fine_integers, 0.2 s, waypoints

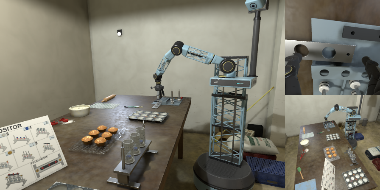R 89 -754 65, -8 4 -100, -93 -37 6, 152, tips 0 -90 176, 30 125 157, 0 87 178, -30 122 159. Base. Camera 1960 487 566, -76 -62 -20, -62 78 -3
8878,-75386,6479,25852,-17592,-1311,15230,0,-8972,17600,3034,12497,15654,0,8721,17819,-3034,12231,15917,0,0,0

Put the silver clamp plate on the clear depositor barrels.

8871,-75270,5751,25852,-17586,-1307,15187,0,-8917,17604,3034,12530,15609,0,8650,17828,-3034,12477,15682,8,0,-4
